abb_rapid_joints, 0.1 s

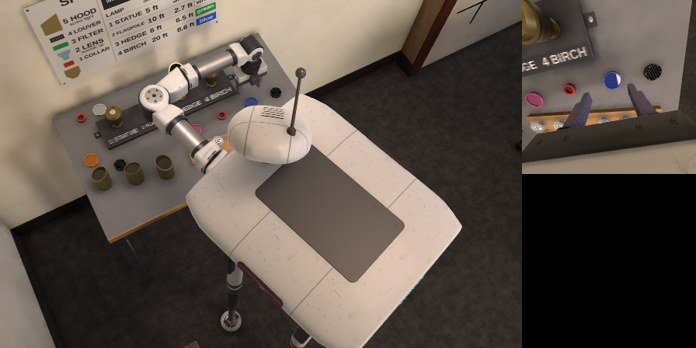R joints -7 95 92 110 86 87 94, 554 -350 101, 0 0 -100, -29 -96 0, 65. Torso joints 636. Base. Camera -163 439 1719, 25 -32 -91, -72 -69 5
MoveAbsJ [-6.7,94.7,92.2,110.0,86.4,86.5,94.0], vmax, fine, tool0;
g_MoveTo 64.6;
Set_torso [636.5];
Set_base [0.0,0.0,0.0];

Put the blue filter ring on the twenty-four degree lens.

MoveAbsJ [-5.8,92.1,95.9,110.8,90.0,83.7,92.2], vmax, fine, tool0;
Set_base [0.1,0.0,0.0];
